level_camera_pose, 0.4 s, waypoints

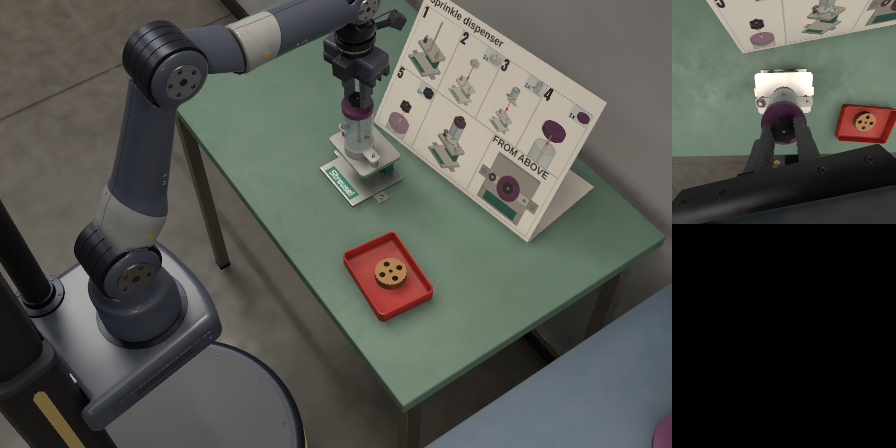R -20 1140 1112, 0 100 0, 75 0 -66, 26. Camera 1361, -4 81 59, 100 5 0
R495785528500600500575500434026

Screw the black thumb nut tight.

R495785528499600500576501435043
